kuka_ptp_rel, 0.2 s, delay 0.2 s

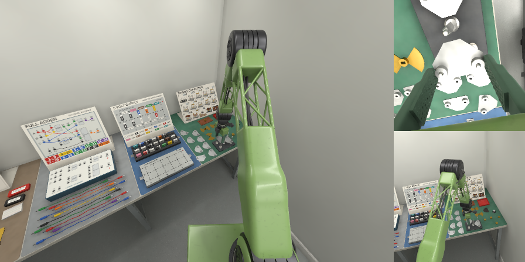R joints 0 52 113 1 15 62, 802 0 92, 1 0 -100, -89 -46 -1, 68. Torso joints 816. Base. Head -1 44. Camera 22 193 920, 73 -1 -69, -2 -100 0

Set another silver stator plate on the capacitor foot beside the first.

PTP_REL {A1 0.00, A2 1.62, A3 -0.28, A4 0.08, A5 -1.35, A6 -0.08}
GRIP(60.4)
